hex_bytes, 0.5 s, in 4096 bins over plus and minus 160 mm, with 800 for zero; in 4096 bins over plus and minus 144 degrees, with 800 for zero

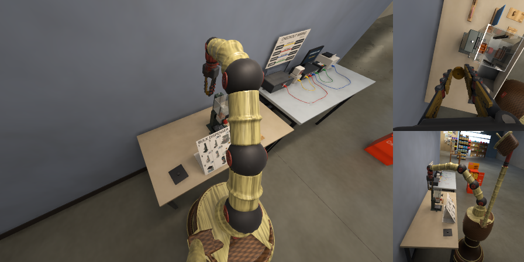R 83 577 743, -1 100 -1, 74 1 -67, 31. Base. Camera 1718, 0 82 58, 100 0 0

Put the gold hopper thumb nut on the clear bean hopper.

A5F9ED8307FD7FE78DFFF800800800
